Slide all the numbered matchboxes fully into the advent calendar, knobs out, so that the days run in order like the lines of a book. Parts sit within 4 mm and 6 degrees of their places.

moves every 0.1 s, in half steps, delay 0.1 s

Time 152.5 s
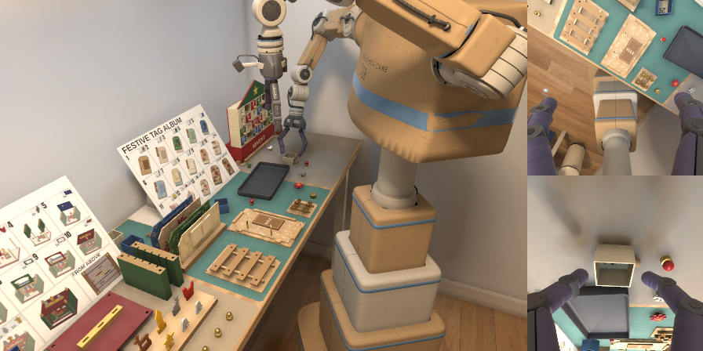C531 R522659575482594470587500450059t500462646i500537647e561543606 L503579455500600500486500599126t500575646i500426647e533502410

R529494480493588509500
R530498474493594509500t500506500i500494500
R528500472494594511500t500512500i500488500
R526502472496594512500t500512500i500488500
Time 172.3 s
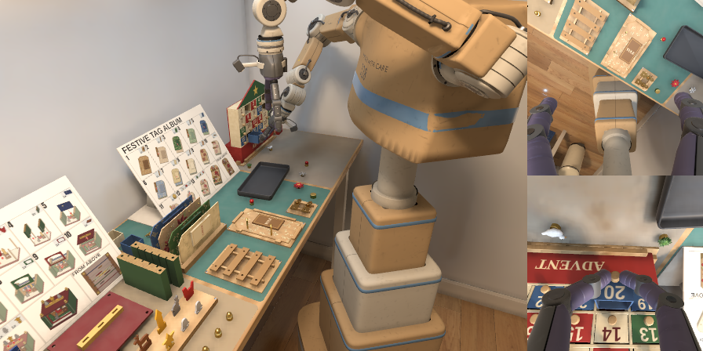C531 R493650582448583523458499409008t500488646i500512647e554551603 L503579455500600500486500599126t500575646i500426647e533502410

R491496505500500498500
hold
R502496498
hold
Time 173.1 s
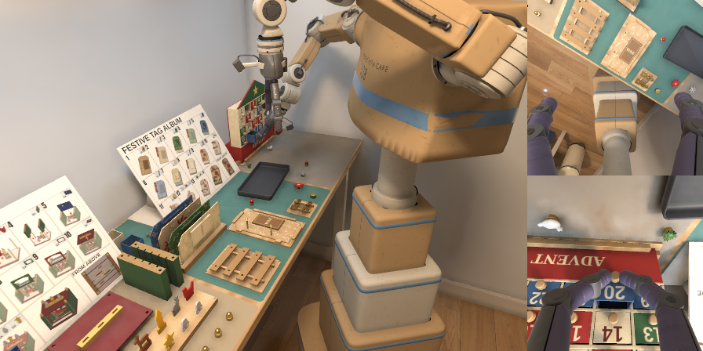C531 R488650585449583523458499409008t500488646i500512647e552552603 L503579455500600500486500599126t500575646i500426647e533502410

R465496515t500503499i500496499
R478496511t500501500i500499500
R489496504t500499500i500501500
Rt500497500i500503500
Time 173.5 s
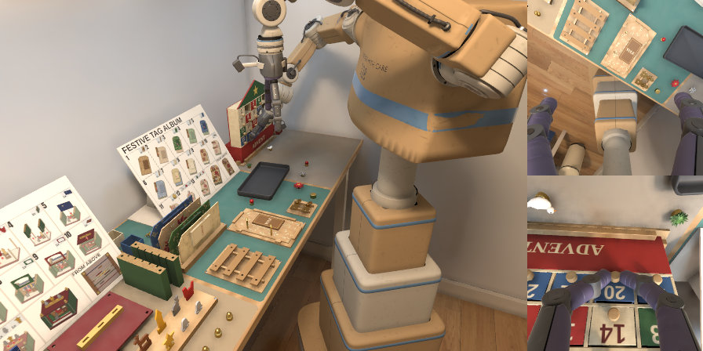C531 R482650587449583523458499409009t500487647i500513647e550553602 L503579455500600500486500599126t500575646i500426647e533502410

R507496497t500495500i500505500
R534496487t500493499i500507499
R565498483500504502500t500495500i500504500
R584506508492520501500t500486500i500514500
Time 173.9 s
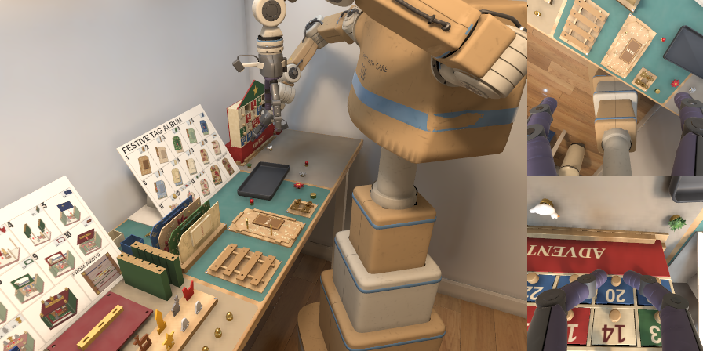C531 R489650585449583523457499410021t500481646i500518647e553552603 L503579455500600500486500599126t500575646i500426647e533502410

R586512545484540500500t500483500i500517500
R573510569482554499500
R559504581486562500500
R543492581490564499500
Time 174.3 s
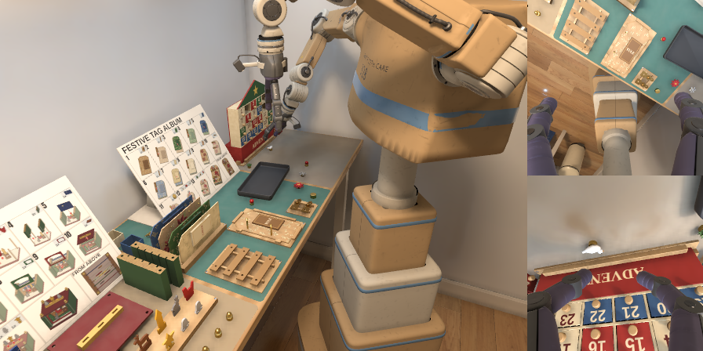C531 R504652598459586530428490431053t500464646i500534647e559546605 L503579456500600500486500599126t500575646i500426647e533502410

R539484581492564497500
R551484580490558501500
R568490585487552506500
R578498588484546512500e543464508
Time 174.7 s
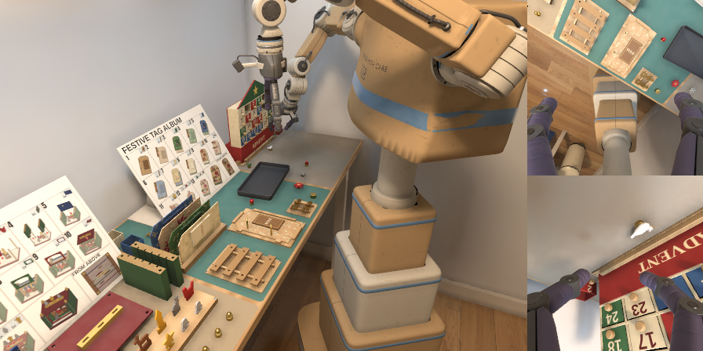C531 R515650616473588538407485468055t500464646i500535647e563540606 L503579455500600500486500599126t500575646i500426647e533502410

R572502589484540516500
R549504596486538516500
R521506604486534512500
R477508600487526508500
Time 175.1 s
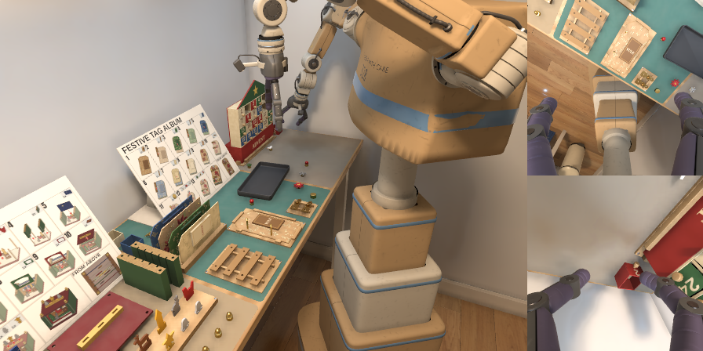C531 R525652636474590535404473497055t500464646i500535647e567537607 L503579455500600500486500599126t500575646i500426647e533503410

R444506589490520502500
R435504571494514499500
R442502552496510497500
R466498527
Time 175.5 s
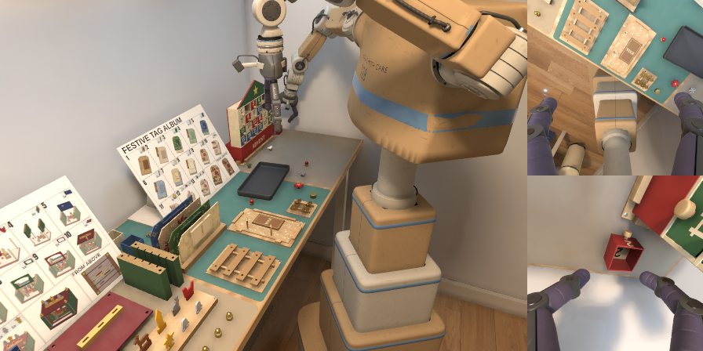C531 R512654653477592532404473510055t500464646i500535647e558548605 L503579456500600500486500599126t500575646i500426647e533503410

R489496506500502500500
hold
R503496496
R501502496
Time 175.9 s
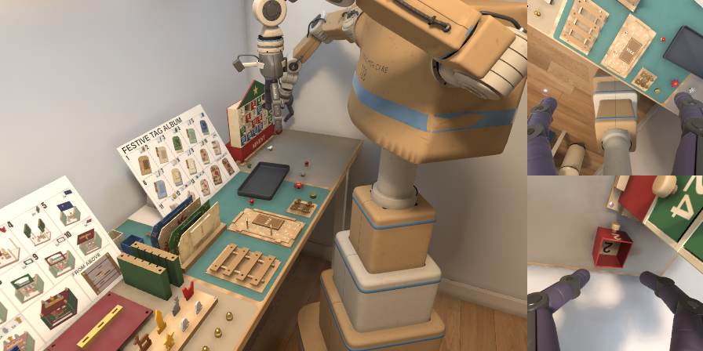C531 R511654654477592532404473511055t500464646i500535647e557549604 L503579455500600500486500599126t500575646i500426647e533503410

R497528495
R492556497502502500500
R490556497
R494540497t500505500i500495500
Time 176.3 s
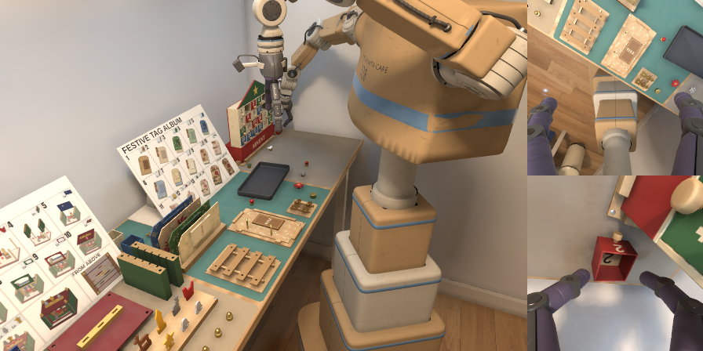C531 R509664654478592532404473511055t500464646i500535647e552558601 L503579456500600500486500599126t500575646i500426647e533503410

R501522496
R503510496t500505500i500495500
Rt500505500i500495500
Rt500502500i500495500
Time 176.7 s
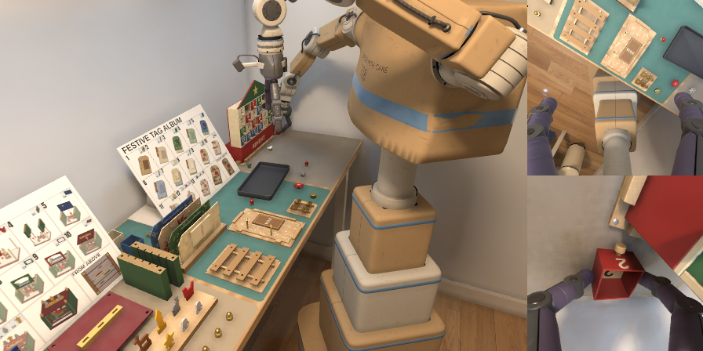C531 R509668653478592533404473511046t500469646i500531647e550562599 L503579455500600500486500599126t500575646i500426647e533503410

Rt500502499i500496499
Rt500505499i500491498
Rt500507498i500490497
R504490499t500508499i500490498
R508460497
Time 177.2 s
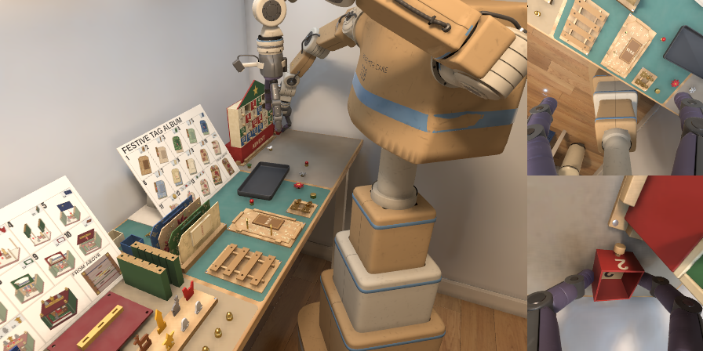C531 R509667653478592533404473511043t500470646i500529646e550562600 L503579455500600500486500599126t500575646i500426647e533503410

R520432491500498500500
R545434470502488502500
R567456445503474505500t500507498i500490498
R564480424505466505500
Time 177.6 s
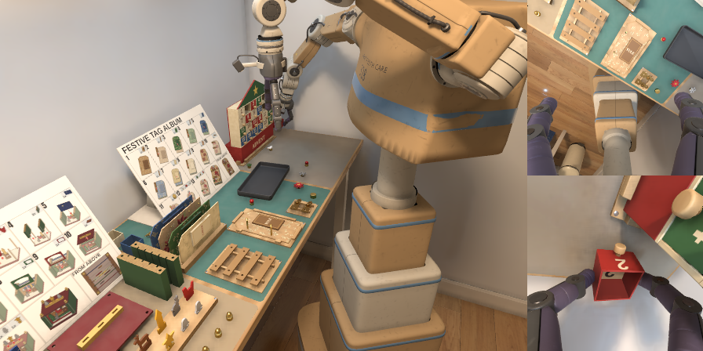C531 R514657650475591533404472506043t500470646i500529646e561546606 L503579456500600500486500599126t500575646i500426647e533503410

R547494412508462503500
R519502410508462501500
R499504411506460499500
R492508418500460500500
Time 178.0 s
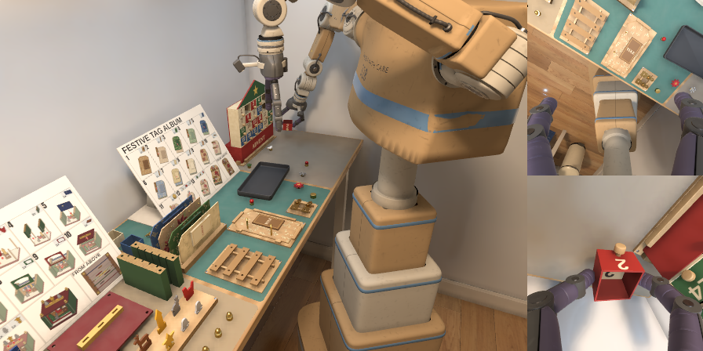C531 R521656632465589530407471478042t500470646i500529646e565540606 L503579455500600500486500599126t500575646i500426647e533503410

R491510424494460499500
R493508424490460497500
R493504424491462495500
R497494437493466495500
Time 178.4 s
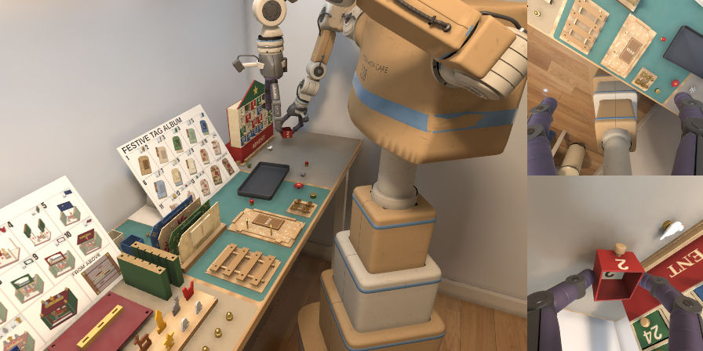C531 R519659616460590516416471454042t500470646i500529646e564541606 L503579456500600500486500599126t500575646i500426647e533503410

R497486451497470495500
R500488474499482496500
R501494490500494498500
hold
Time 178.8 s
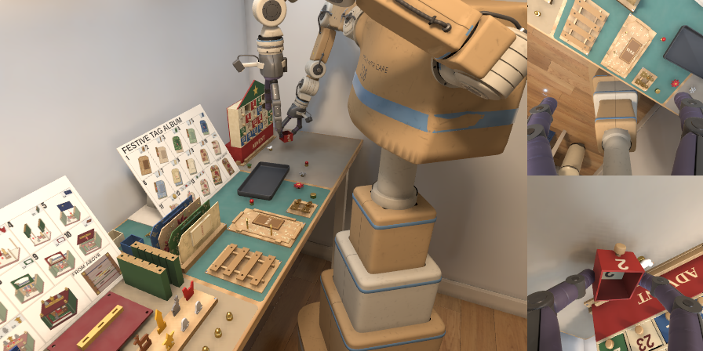C531 R518658608461592508424473441042t500470646i500529646e565539606 L503579455500600500486500599126t500575646i500426647e533503410

hold
hold
hold
R502496500
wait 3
R502516498500502498500
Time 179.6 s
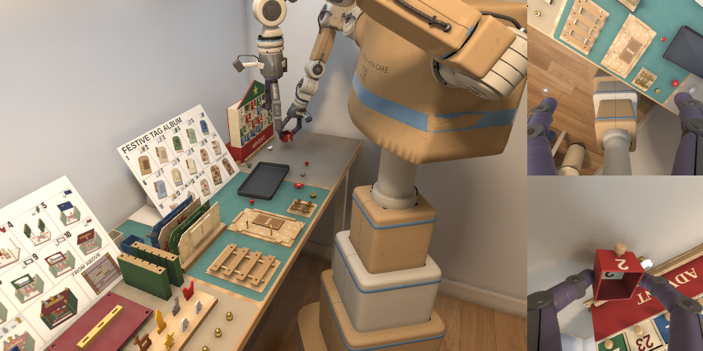C531 R518658608461592508424473441042t500470646i500529646e565539606 L503579455500600500486500599126t500575646i500426647e533503410

R503536496501506496500
R503544496
R504538499t500505499i500493499
R504522499t500502500i500497500
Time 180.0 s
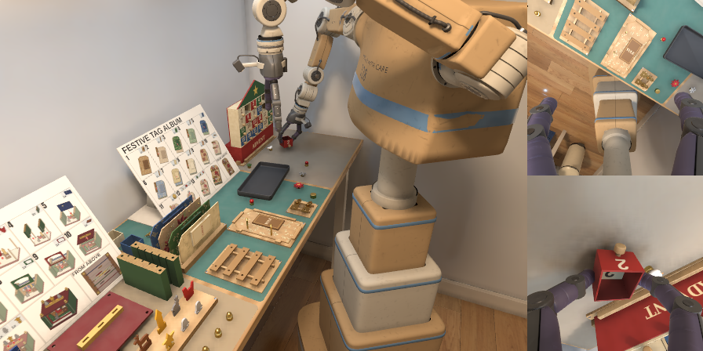C531 R518666608463593509422475443043t500470646i500529646e561547606 L503579456500600500486500599126t500575646i500426647e533503410

Rt500499500i500501500
Rt500497500i500503500
Rt500495500i500505500
Rt500495500i500505500
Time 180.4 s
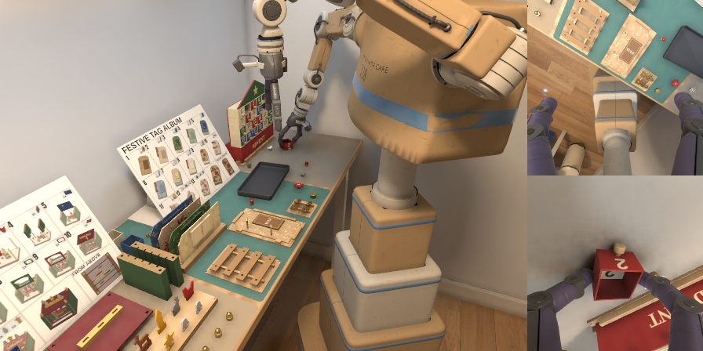C531 R519667608463593509422475443049t500467646i500532647e561548605 L503579455500600500486500599126t500575646i500426647e533503410

hold
hold
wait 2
R502492498t500506500i500494500
R507466497t500512500i500488500
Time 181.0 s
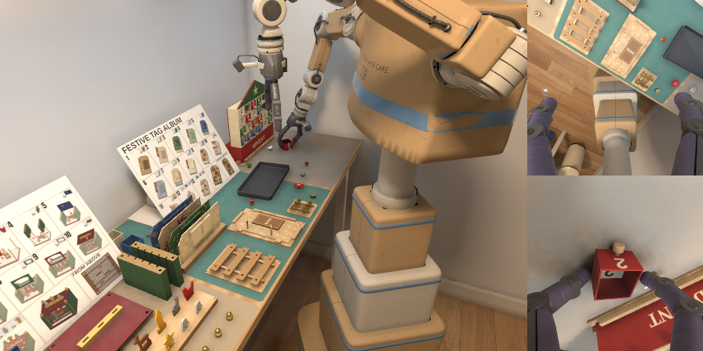C531 R519667608463593509422475443055t500464646i500535647e561547605 L503579455500600500486500599126t500575646i500426647e533503410

R509442493502502498500t500512500i500488500
R511450479511510494500t500512500i500488500
R513474464520520487500t500504499i500494499
R513492451525524483500t500504500i500496500
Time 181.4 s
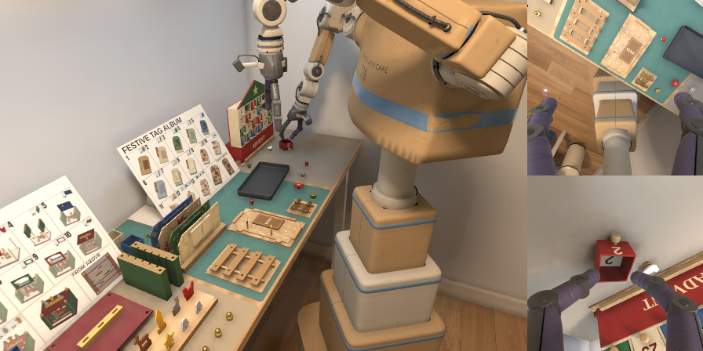C531 R521659606467593515418480446028t500478646i500522647e563541606 L503579455500600500486500599126t500575646i500426647e533503410

R514498449527524484500t500503499i500496499
R511500453524520487500t500507499i500492498
R508498463520516489500t500501500i500497500e446552482
R505496479i500501501e460530484
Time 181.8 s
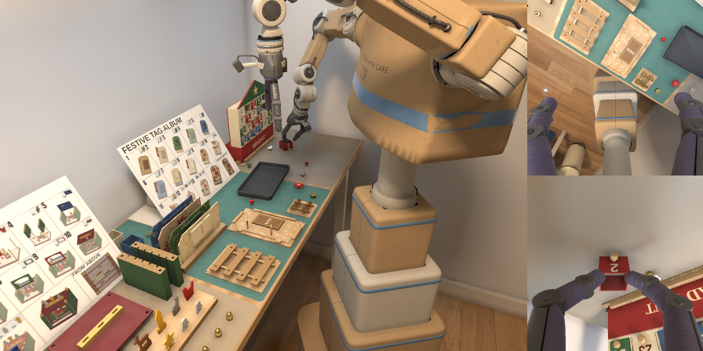C531 R523659597480592535410497457017t500483645i500516645e556551604 L503579455500600500486500599126t500575646i500426647e533503410

R501496492507504497500t500497501
hold
hold
R497528510500496500500
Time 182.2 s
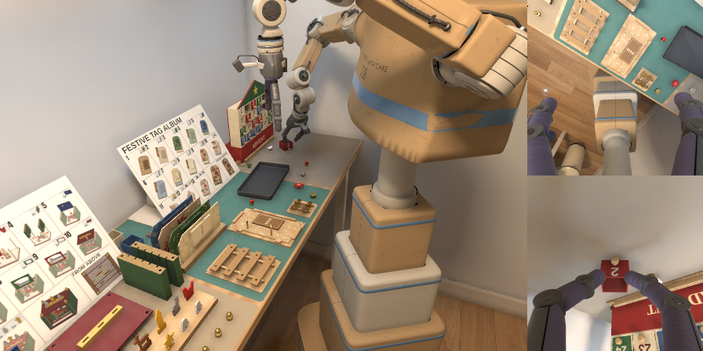C531 R523658595483591539409500459021t500481646i500518647e553552603 L503579455500600500486500599126t500575646i500426647e533502410

R493556519500492500500
R493554521500492500500
R494536515t500505500i500495500
R497516508
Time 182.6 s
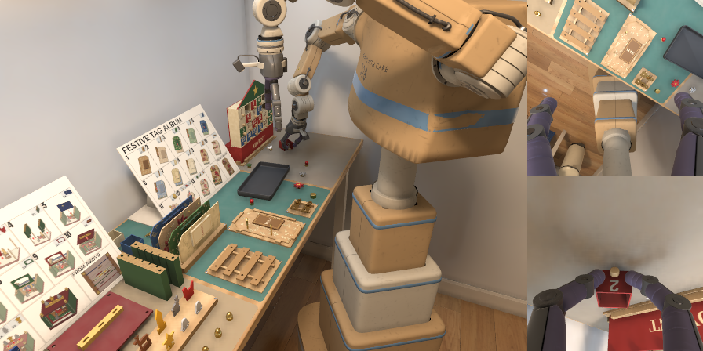C531 R522668599482591538410501456022t500481646i500519647e552557601 L503579456500600500486500599126t500575646i500426647e533502410

R502506502t500505500i500494500
Rt500505500i500494500
Rt500505500
Rt500505500i500494500
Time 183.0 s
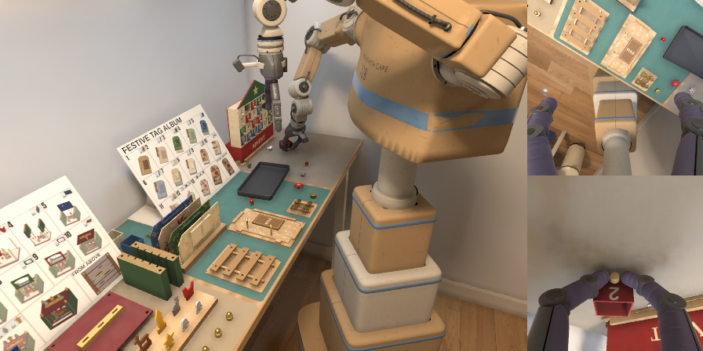C531 R521670600481591538411500455010t500487646i500513647e552557601 L503579455500600500486500599126t500575646i500426647e533502410

R502500500t500502499i500496498
Rt500505497i500491496
R502496500t500506497i500489495
R502468500t500507497
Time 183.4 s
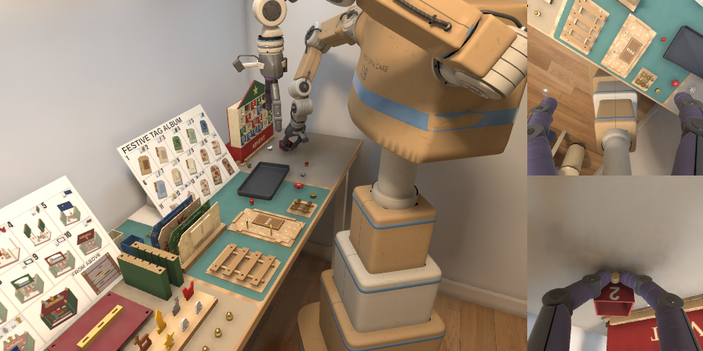C531 R521670600482591538411500455007t500488646i500511647e552557601 L503579455500600500486500599126t500575646i500426647e533503410

R500436498t500506498i500491497
R496414487502494502500t500505498i500492497
R489408478502486502500t500506498
R480412469502476502500i500490496
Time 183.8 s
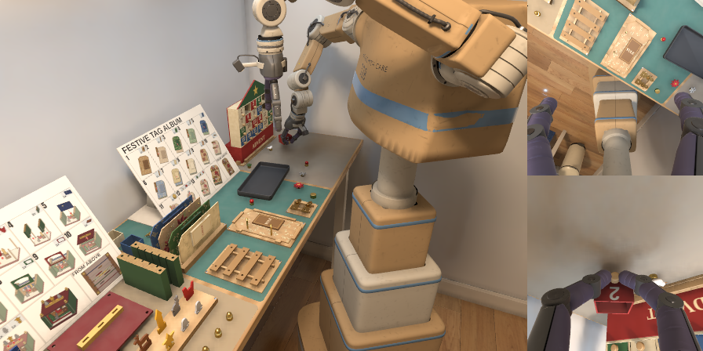C531 R520657598480590537412500453007t500488646i500511647e556548604 L503579455500600500486500599126t500575646i500426647e533502410

R473422462504468503500t500507497
R470426455503464505500
R468428455503462505500
R467428453503462505500
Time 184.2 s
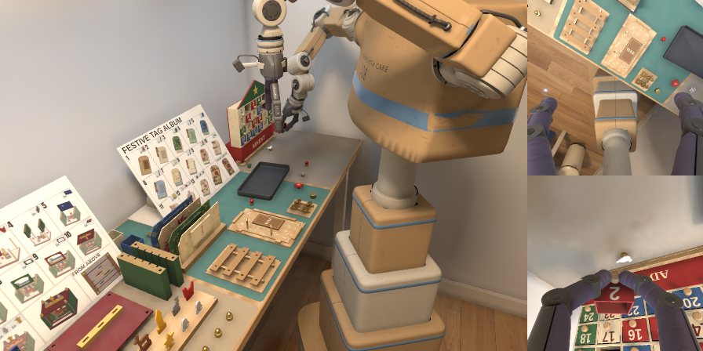C531 R514641591469589533425498434007t500488646i500511647e560543605 L503579455500600500486500599126t500575646i500426647e533502410

R469428453503462505500
R470430457503464505500
R467436463504466503500
R457444474502472502500
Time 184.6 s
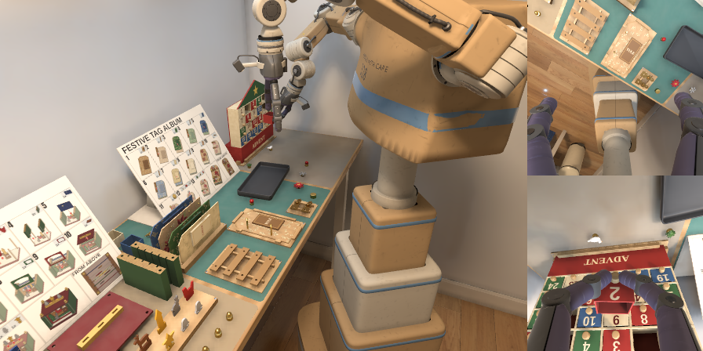C531 R507627582459587525445498416007t500488646i500511647e561540606 L503579455500600500486500599126t500575646i500426647e533502410

R447454486502480502500
R447472502502488502500t500504498i500492497
R456488512t500503499i500494498
R476494511
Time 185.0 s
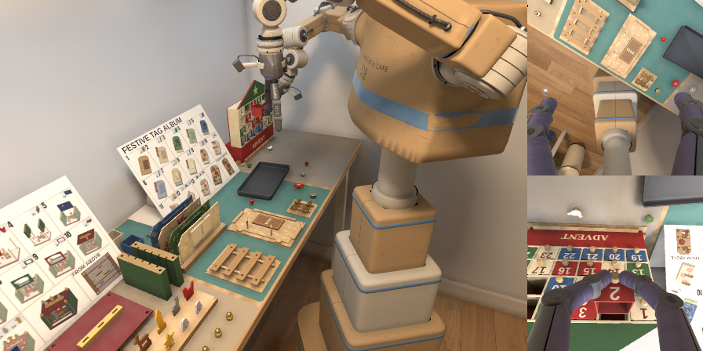C531 R497620580455587521457499410007t500488646i500511647e559540605 L503579455500600500486500599126t500575646i500426647e533502410

Ri500495498
R502496498
hold
hold
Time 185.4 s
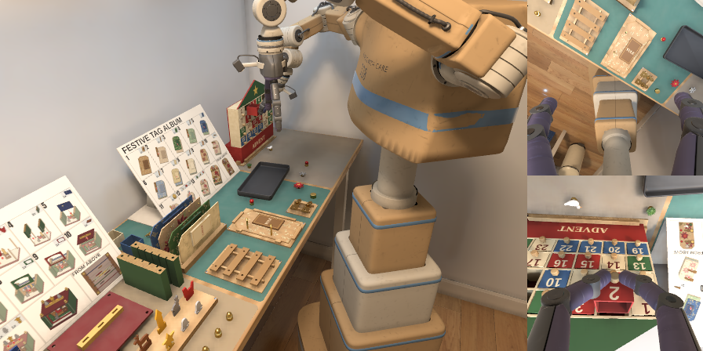C531 R494620581455587521456499410008t500488646i500512647e559540605 L503579455500600500486500599126t500575646i500426647e533502410

hold
R498496500
R493494503
R487494504500498500500
R485494506
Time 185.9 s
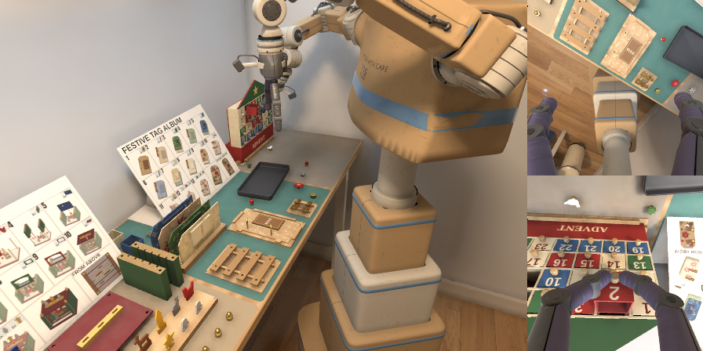C531 R493620582455587520457499410008t500488646i500512647e558540605 L503579455500600500486500599126t500575646i500426647e533502410

R492496503500500500500
R498496500
hold
hold
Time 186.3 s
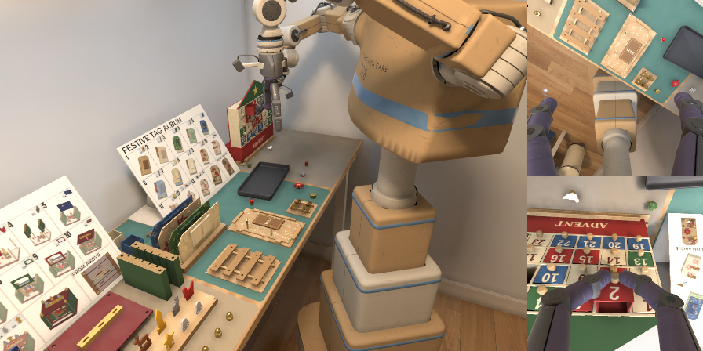C531 R491620583455587520457499410008t500488646i500512647e558540605 L503579455500600500486500599126t500575646i500426647e533502410

R485496508
R467496515
R461496518
R467496515t500503499i500496499
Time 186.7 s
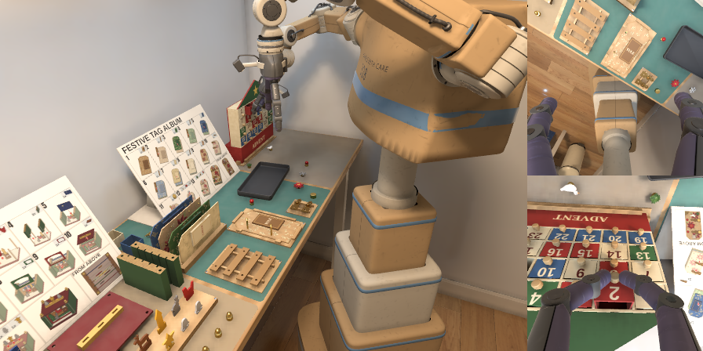C531 R485620586455587520457499410008t500488646i500512647e556542605 L503579455500600500486500599126t500575646i500426647e533502410

R480496509t500501500i500499500
R492496503t500499500i500501500
R498496500t500497500i500503500
R505496497t500495500i500505500
